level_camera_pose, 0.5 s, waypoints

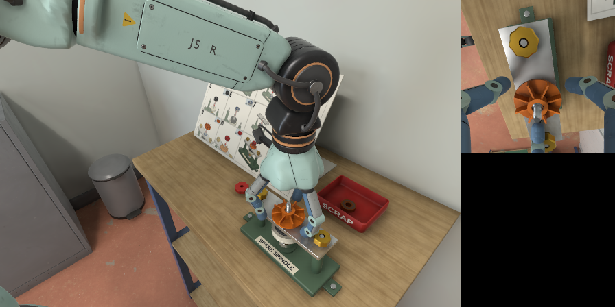R 70 376 322, -1 100 0, 100 1 -2, 73, tips 0 -45 147, 38 22 146, -38 22 146. Base. Camera 486, -5 59 80, 100 9 0
R518594331499600500600501498073t500500500i500500500m500500500 B500500500

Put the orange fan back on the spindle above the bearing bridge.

R517585331499600500600501503078t500499500i501501500m496503501
